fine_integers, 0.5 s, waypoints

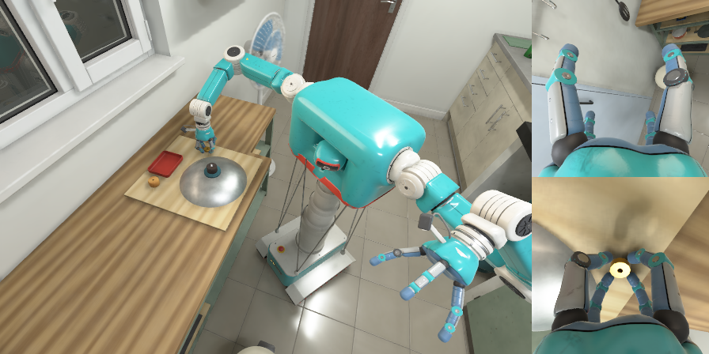R 390 -440 26, 0 1 -100, -98 -20 0, 33, tips 0 -23 123, 22 0 123, 0 23 122, -23 0 122. L 383 460 380, 84 -1 -54, -4 -100 -5, 126, tips 0 73 123, 73 0 123, 0 -73 123, -73 0 123. Base. Camera 695 430 847, -40 -53 -75, -83 55 6
39004,-43967,2600,-24352,19796,75,3297,0,-2317,12307,2234,0,12259,0,2320,12242,-2297,0,12218,38325,45991,38046,-27384,963,-14935,12610,0,7273,12311,7281,0,12308,0,-7279,12308,-7279,0,12309,0,0,0

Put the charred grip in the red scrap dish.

39198,-43164,6879,-23889,20130,-91,4148,0,-2811,12303,2887,0,12260,0,2833,12309,-2798,0,12298,38307,45994,38050,-27381,963,-14943,12610,0,7274,12311,7282,0,12307,0,-7282,12307,-7282,0,12307,2,0,1
